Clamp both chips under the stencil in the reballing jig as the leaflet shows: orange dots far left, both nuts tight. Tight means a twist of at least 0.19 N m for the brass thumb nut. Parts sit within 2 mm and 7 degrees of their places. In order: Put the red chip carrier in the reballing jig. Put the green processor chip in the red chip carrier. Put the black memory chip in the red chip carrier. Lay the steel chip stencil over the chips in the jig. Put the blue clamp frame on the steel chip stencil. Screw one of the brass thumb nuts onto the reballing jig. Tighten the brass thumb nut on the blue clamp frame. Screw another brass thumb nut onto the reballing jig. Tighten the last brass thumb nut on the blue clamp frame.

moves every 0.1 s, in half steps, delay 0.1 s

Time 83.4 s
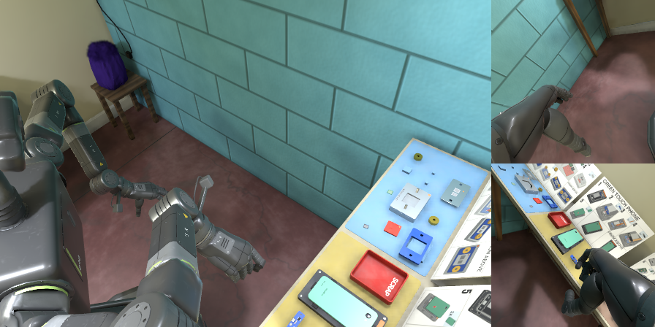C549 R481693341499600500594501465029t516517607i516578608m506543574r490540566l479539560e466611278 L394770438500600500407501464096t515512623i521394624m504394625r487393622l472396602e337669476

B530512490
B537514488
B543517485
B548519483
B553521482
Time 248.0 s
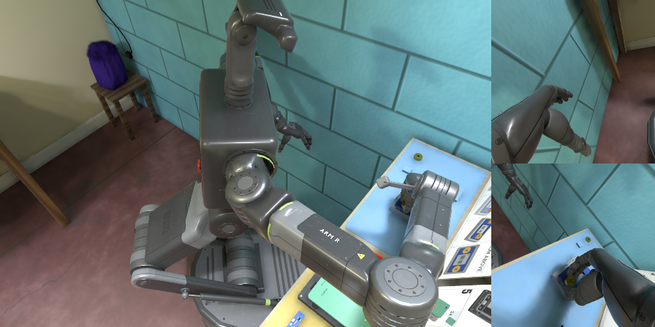C549 R591713390500600498532502595018t515529624i524560625m506562625r490540565l479539559e546645302 L527770501500600500400500492096t515512623i521394624m504394625r487393622l472396602e483669554

R498498500500566500500t505527490i497486495m500486494r500500497l501501498
R500498502500568500500l500500498
R502496502500568498500t509526490m499485493r499500497l500500498
R502496500500570498500t512527490i497489496m499484493l500500498e521498521
R502496500502566498500t515527490r500500497l500501498
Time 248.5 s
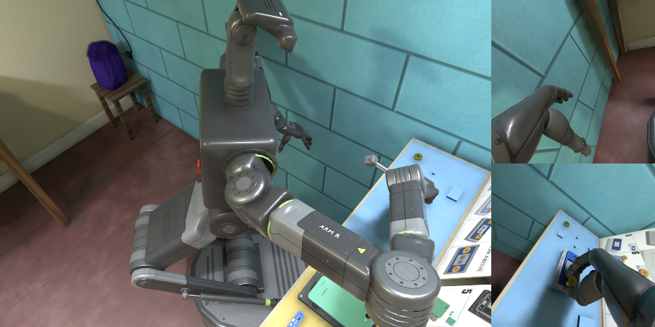C549 R591714391499600498580502560014t506531623i524556624m506562625r490540560l479540555e547642303 L527770501500600500400500492096t515512623i521394624m504394625r487393622l472396602e483669554

R502496498500554500500t517527490m499483492r500501497l500501498
R502498498500540500500t520528489l500501498
R504498496500522500500t512528489i498492497m498481491l500501498
Rt497522491i498491497m500482493r500501499
Rt494513495i498489496m500484493
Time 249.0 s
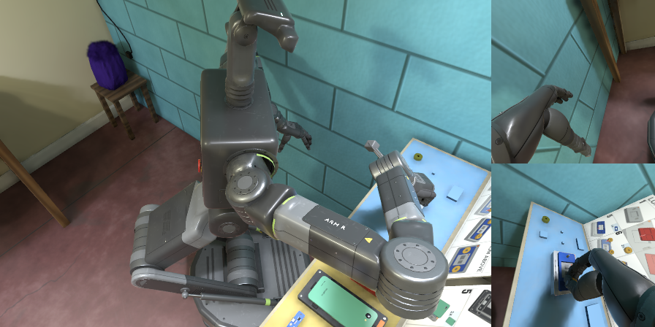C549 R592713392500600500595500530000t525545619i523554624m505560625r490541557l478541551e552642308 L527771501500600500400500492096t515512623i521394624m504394625r487393622l472396602e483669554

Rt494513494r500502499
Rt494514494i497487495m498484492
Rt495509497i498491497m499488494r500500501l500500501
Rt492494502i500504500m500499498l501498503
Rt490479504i501512500m500510499r500498505l501498504
Rt490475505i501517501m500513500r500498508l501498507
Rt488471505i500514501m500513501
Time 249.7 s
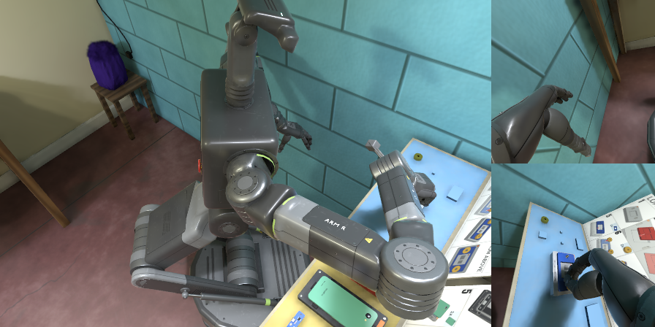C549 R592713392500600500596500530001t525544620i523559625m506562625r490541558l479540554e552642308 L527771501500600500400500492096t515512623i521394624m504394625r487393622l472396602e483669554

Rt486471504m500506501
Rt493489500m500501500r500500502
Rt500501500l500500501
Rt503506500
Rt503506500
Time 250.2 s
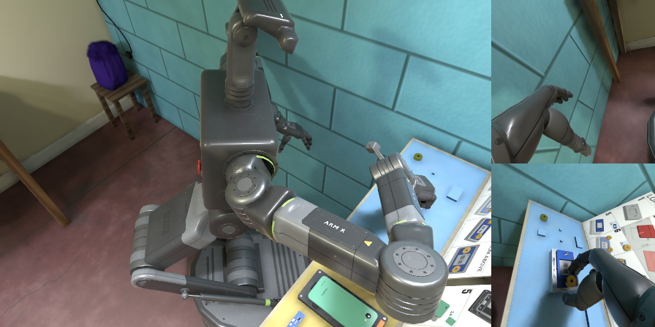C549 R592713390499600499596501529043t512515624i523573626m506573626r490540566l479539559e551642307 L527770501500600500400500492096t515512623i521394624m504394625r487393622l472396602e483669554

hold
hold
hold
R500486502
R504476508
R513474525
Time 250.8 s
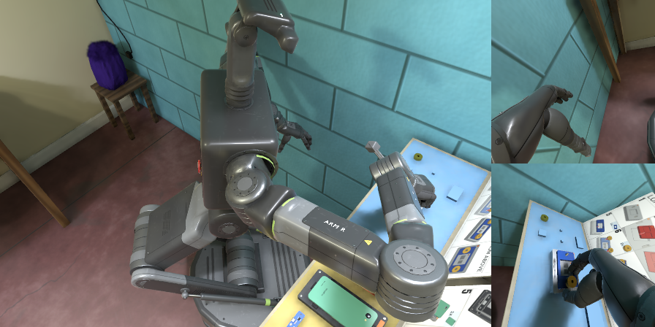C549 R592713391499600499596501530037t515521624i523573626m506573625r490540566l479539560e551642307 L527770501500600500400500492096t515512623i521394624m504394625r487393622l472396602e483669554

R522480547e533478548
R538488572500498500500e548478574
R549492592500496500500
R556496607500494500500
R560496615500494500500
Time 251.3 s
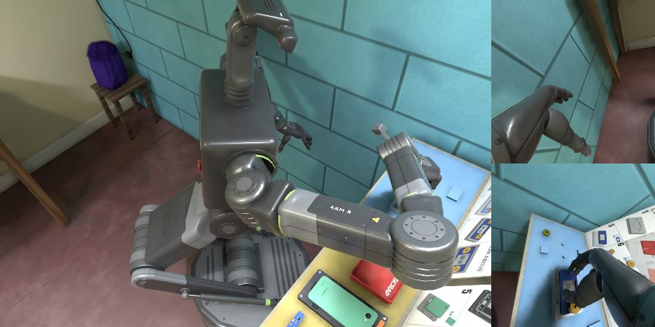C549 R598709404499600499595501531037t515521624i523573626m506573625r490540566l479539560e560638320 L527770501500600500400500492096t515512623i521394624m504394625r487393622l472396602e483669554

R562504619e548510620
R562512615500496498500e538512618
R551522599502496498500
R540524578502496498500
R524528545
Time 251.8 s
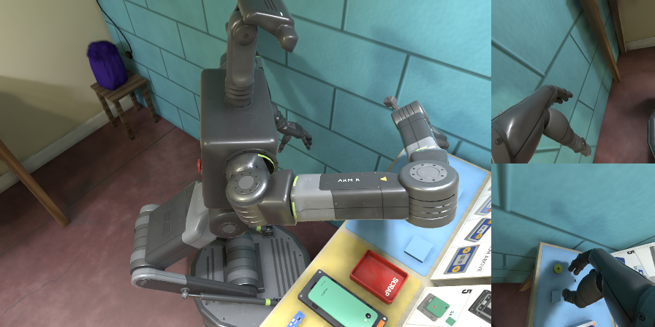C549 R613711432499600498594502535037t515521624i523573626m506573625r490540566l479539560e571641348 L527770501500600500400500492096t515512623i521394624m504394625r487393622l472396602e483669554

R513524521
R504516504
hold
hold
hold
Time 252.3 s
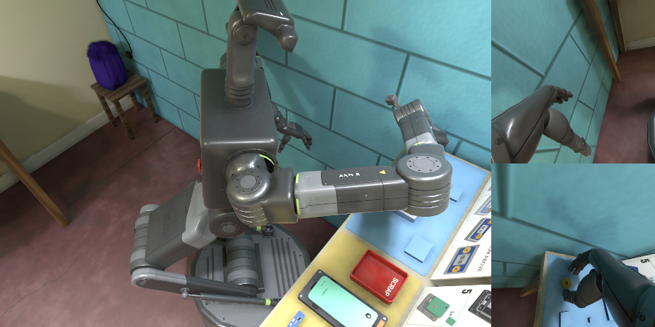C549 R617716438499600499593501535037t515521624i523573626m506573625r490540566l479539560e572645355 L527770501500600500400500492096t515512623i521394624m504394625r487393622l472396602e483669554

hold
R498504498
R498510498
R496516496
R496514496
R498512496
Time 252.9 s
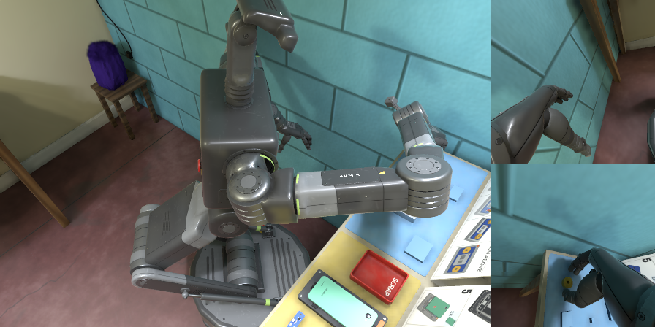C549 R616718438499600499593501535037t515521624i523573626m506573625r490540566l479539560e572646355 L527771501500600500400500492096t515512623i521394624m504394625r487393622l472396602e483669554

R498508498
R500506498
hold
R500500498
hold
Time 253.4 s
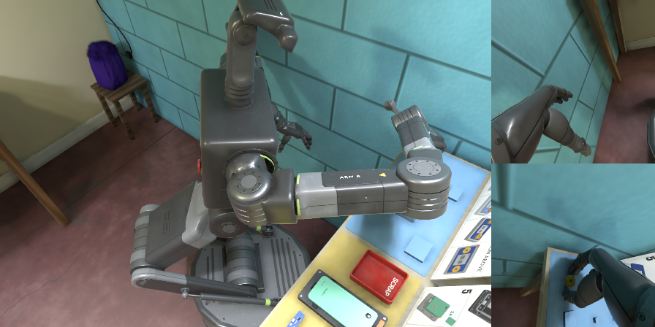C549 R616721438499600499594501535037t515521624i523573626m506573625r490540566l479539560e573648355 L527771501500600500400500492096t515512623i521394624m504394625r487393622l472396602e483669554

Rt500505500i500494500m500495500
hold
Rt500505500i500494500m500495500
Rt500505500i500494500m500494500
Ri500494500
Rt500505500i500494500m500494500
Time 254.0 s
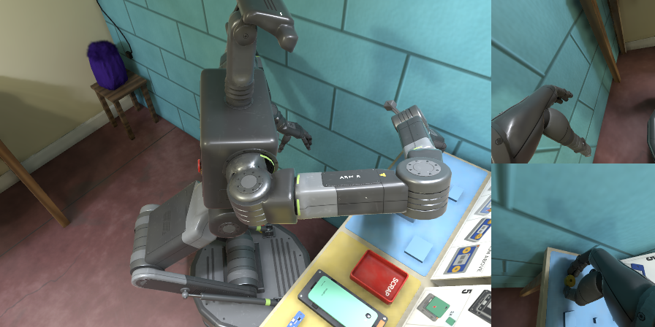C549 R616721438499600499594501535025t515526625i523566626m506567626r490540566l479539560e573648355 L527770501500600500400500492096t515512623i521394624m504394625r487393622l472396602e483669554

Rt499500500i500498500m500494500
Rt500502499i500497499m500499499
Rt501510497i499494498m500497498r500500499l500500499
Rt502518495i499492497m499494497r500500497l501500497
Rt502519494i499491497m499492497
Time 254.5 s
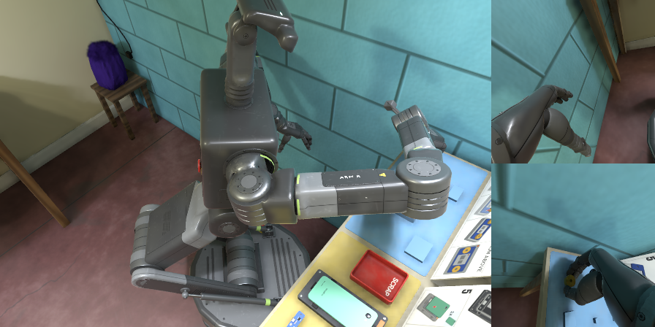C549 R616721438499600499594501535019t515528624i524561626m507562625r490540566l479539560e573648355 L527771501500600500400500492096t515512623i521394624m504394625r487393622l472396602e483669554

Rr500500497l501500497
Rt502518495i498490497r500500497l501500497
Rm500492497
R496498500r500500497l500500498
Rt503518494i498489496m500492496l500500498
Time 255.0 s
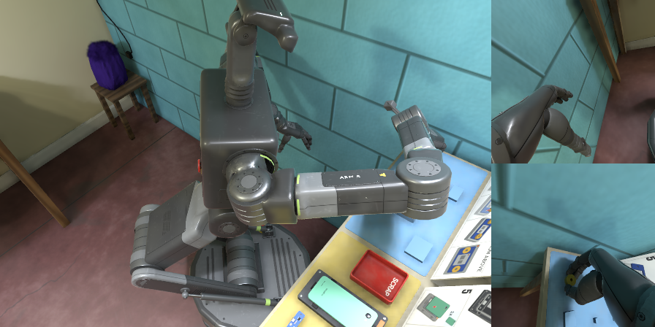C549 R616721438499600499594501535016t515530624i524561626m506561625r491540561l480539555e573648355 L527770501500600500400500492096t515512623i521394624m504394625r487393622l472396602e483669554

Rt503519494r499501497
Rl500501498
hold
R500496498
R500490498r500501499l500501499
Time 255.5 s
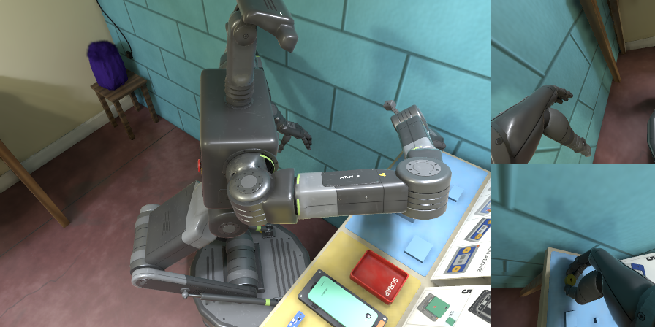C549 R616721438499600499594501535016t515530624i525561625m506561625r490541557l479540552e573648355 L527771501500600500400500492096t515512623i521394624m504394625r487393622l472396602e483669554

R500484498
R498478498500498500500e498482500
R498474498500496500500i497489496m500492497r500502499l500501499
R496470492500484500500
R493470484500468500500
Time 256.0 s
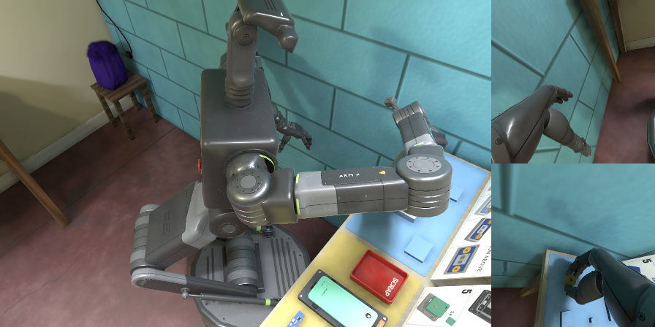C549 R616717438499600499593501537016t515530624i524561625m506561625r490542556l478541551e572646354 L527771501500600500400500492096t515512623i521394624m504394625r487393622l472396602e483669554

R491472476500446500500
R490476470500430500500
R488480467502422500500e489508438
R486484469502422500500
R486486469502420500500
